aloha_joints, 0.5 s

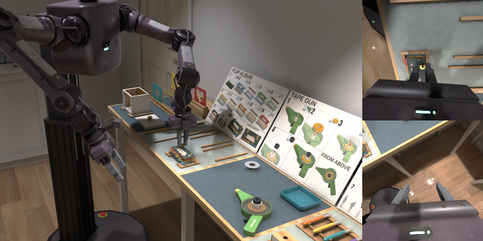R joints 25 110 -70 120 -14 1 -99, 372 -433 145, 47 17 -87, 35 -94 0, 71. L joints 72 14 -101 82 -72 -15 105, 434 14 50, -1 0 -100, 79 61 -1, 15. Torso joints 820. Camera 899 -1435 771, -29 88 -38, 95 31 0
[1.248, 0.239, -1.765, 1.423, -1.251, -0.264, 1.833, 0.14, 0.439, 1.912, -1.218, 2.087, -0.251, 0.015, -1.719, 0.65, 0.820]

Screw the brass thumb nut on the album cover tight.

[1.404, 0.180, -1.988, 1.459, -1.111, -0.114, 0.808, 0.11, 0.440, 1.914, -1.216, 2.089, -0.253, 0.016, -1.718, 0.65, 0.819]
